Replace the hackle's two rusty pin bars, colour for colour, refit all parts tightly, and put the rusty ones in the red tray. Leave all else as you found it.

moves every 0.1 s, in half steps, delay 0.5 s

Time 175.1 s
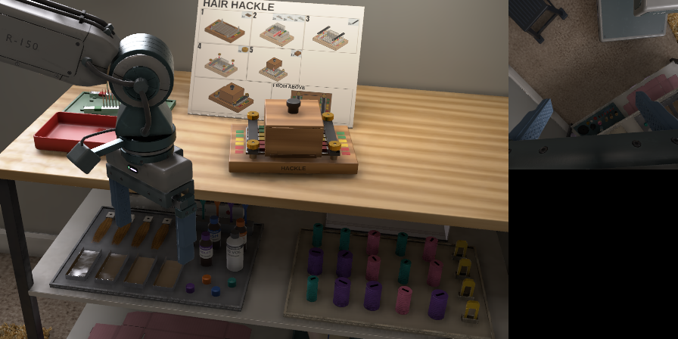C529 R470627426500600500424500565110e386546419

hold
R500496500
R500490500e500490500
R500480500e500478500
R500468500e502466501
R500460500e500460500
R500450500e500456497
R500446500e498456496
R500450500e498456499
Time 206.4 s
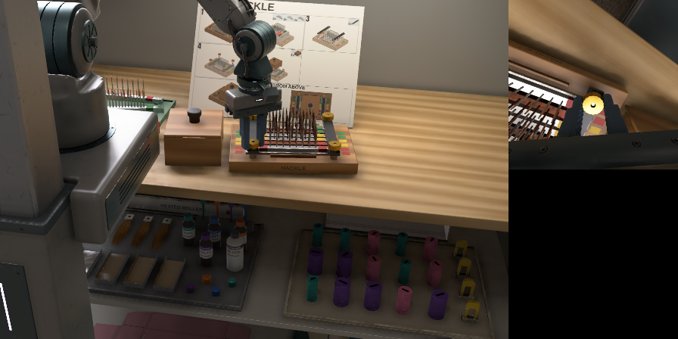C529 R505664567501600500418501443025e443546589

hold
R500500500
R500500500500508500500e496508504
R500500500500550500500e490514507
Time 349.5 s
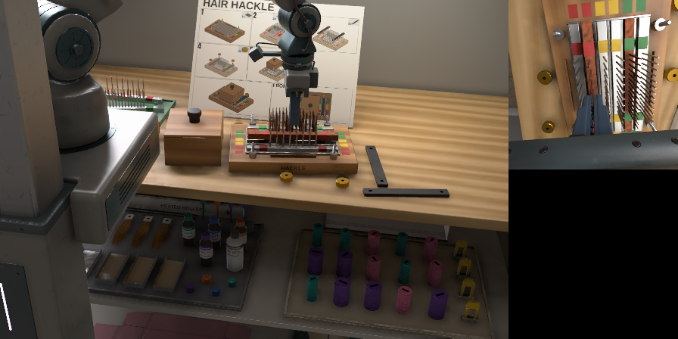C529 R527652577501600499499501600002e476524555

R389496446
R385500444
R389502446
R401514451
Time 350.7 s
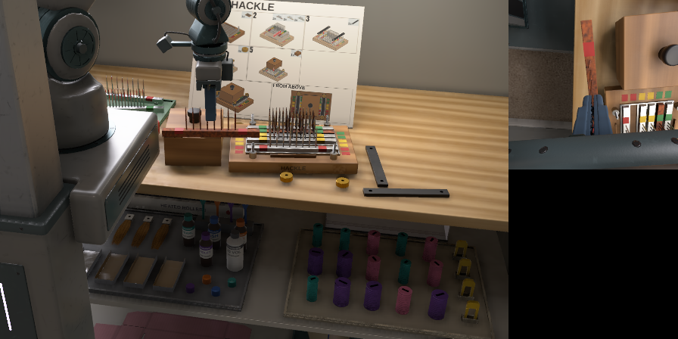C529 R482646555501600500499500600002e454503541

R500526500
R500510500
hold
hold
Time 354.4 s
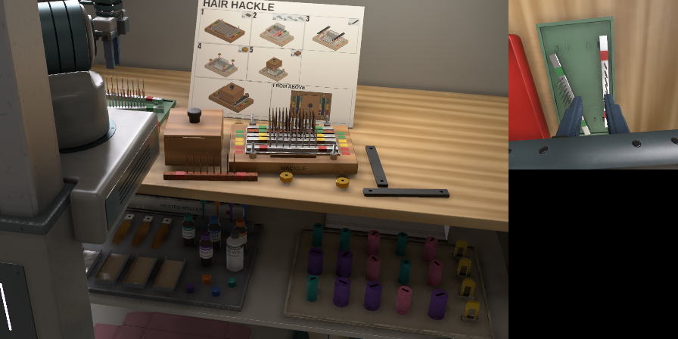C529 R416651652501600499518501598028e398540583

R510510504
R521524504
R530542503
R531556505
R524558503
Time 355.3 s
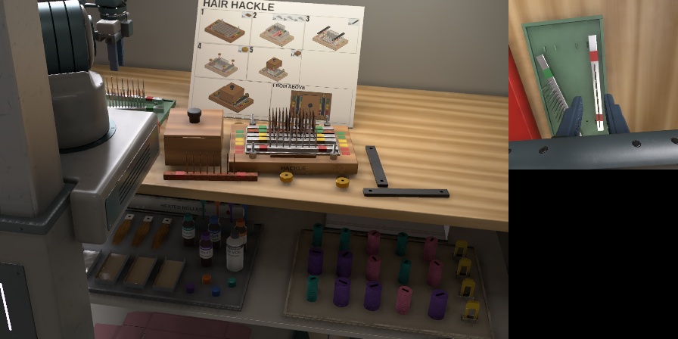C529 R420657654501600499518501598028e401546587

hold
R500500500
R500500500500500500472
hold
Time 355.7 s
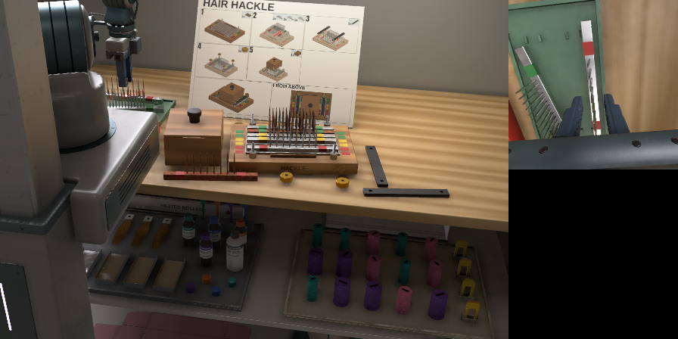C529 R422666654501600499518501598028e402552590

hold
hold
hold
hold
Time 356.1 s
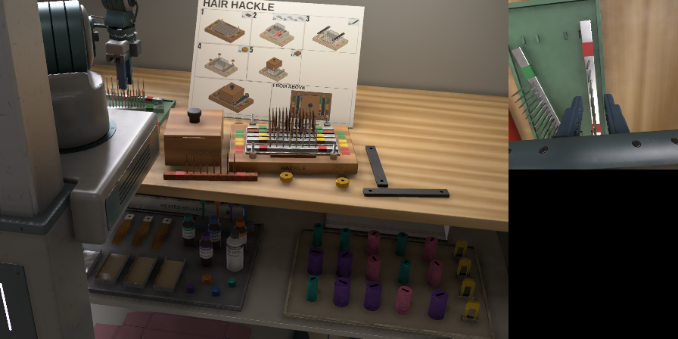C529 R422667654501600499518501598026e402552590

R500482500
R501460499
R507428496501498499500
R517406488500496500500
R539400470500494500500
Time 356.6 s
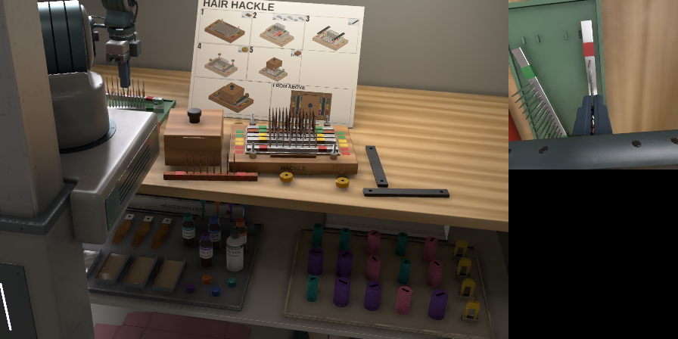C529 R422667654501600499518501598002e402552590

R565414451500494500500
R587444436500494500500
R601472427500494500500
R606490422500494500500
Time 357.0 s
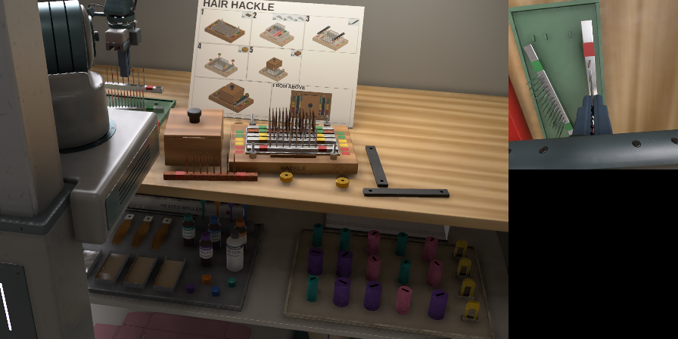C529 R423657654501600500517500599002e402546588

R608496420499494499500
R608500420499494499500
R608500420
R609500421500496500500
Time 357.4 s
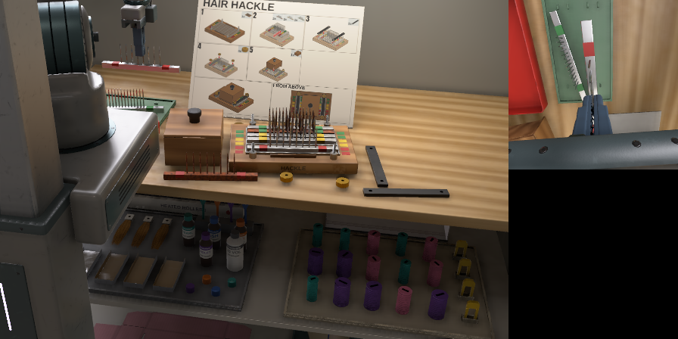C529 R441641641501600500513500599002e411528578

R609500421500496500500
R608500420500494500500
R606500422
R608500420500496500500
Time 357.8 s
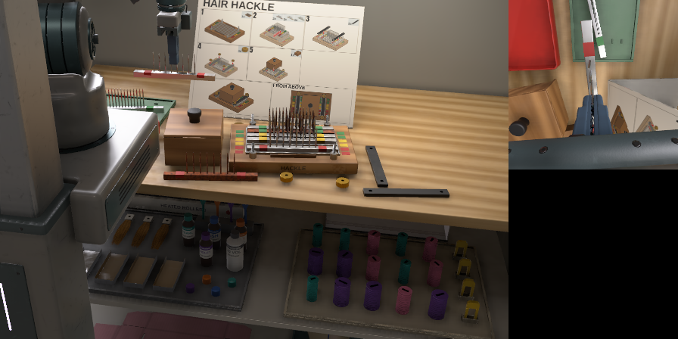C529 R460641626501600500509500600002e421522575

R609500421499496499500
R609500421499494499500
R608500420500494500500
R606500422500496500500
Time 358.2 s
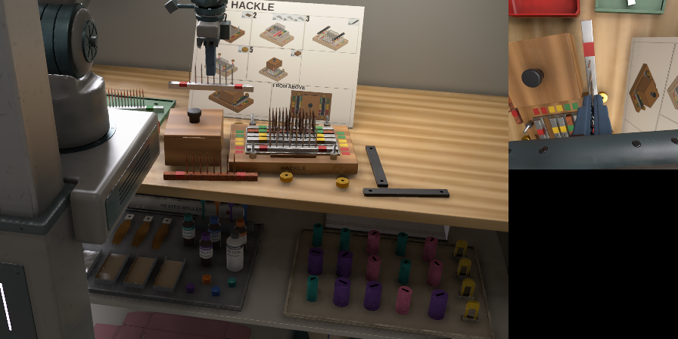C529 R483641609501600500505500600002e436518570

R602500426500496500500
R579500442
R553500461
R525498482
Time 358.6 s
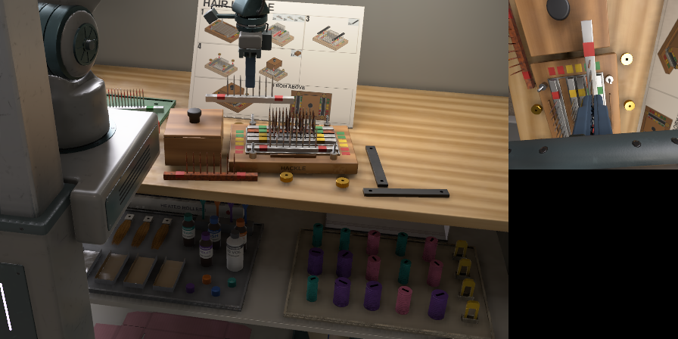C529 R509641591501600499501501600002e455518563

R507498493
hold
hold
R500516500500498500500
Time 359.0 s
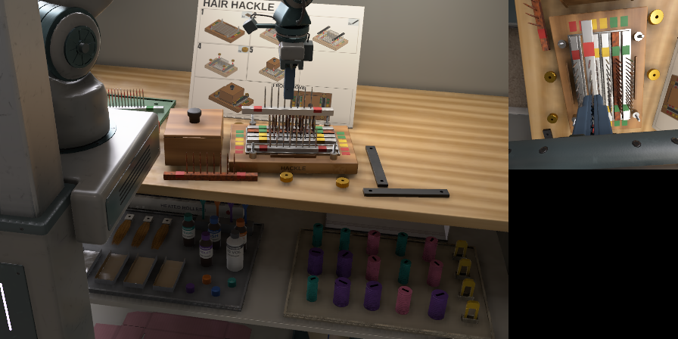C529 R525642579500600500499500600002e466520559

R499534499
R499550499
R499554499
R500554500
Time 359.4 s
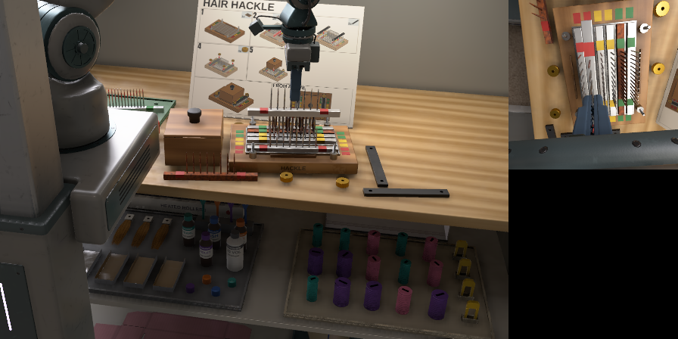C529 R527641577501600499499501600002e468520558

R500550500
R500540500
R500532500
R500522500
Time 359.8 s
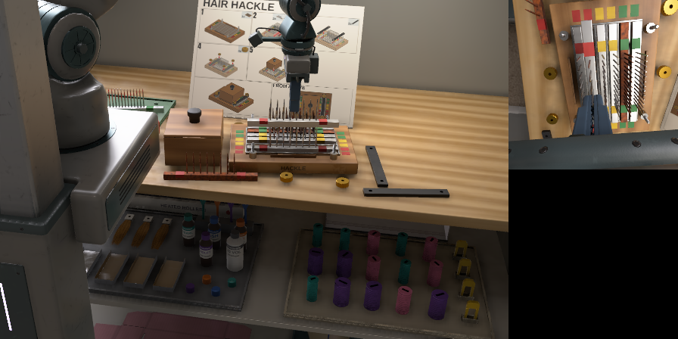C529 R526651577500600499498501600002e472525560

R500516500
R500508500
hold
hold
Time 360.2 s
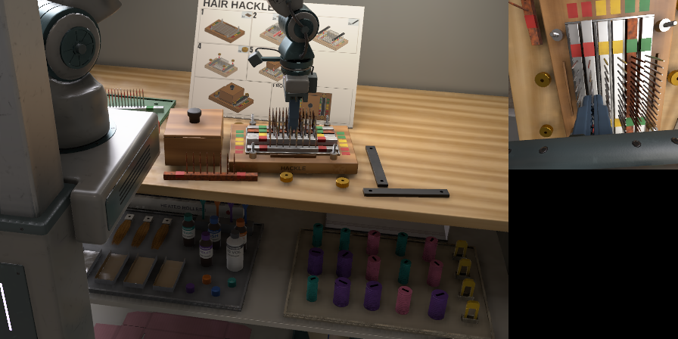C529 R527659577501600499498501600002e475530562

R500502500500500500510
R500502500500500500508
hold
hold
R499490499
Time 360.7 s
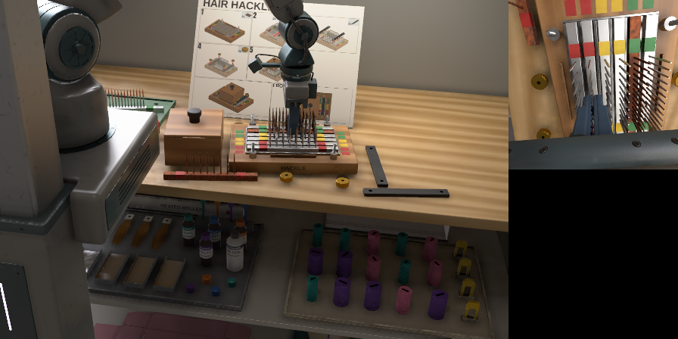C529 R527662577501600499498501600002e477532563

R499472499
R496448504e470468497
R490428510e457458496
R467436532
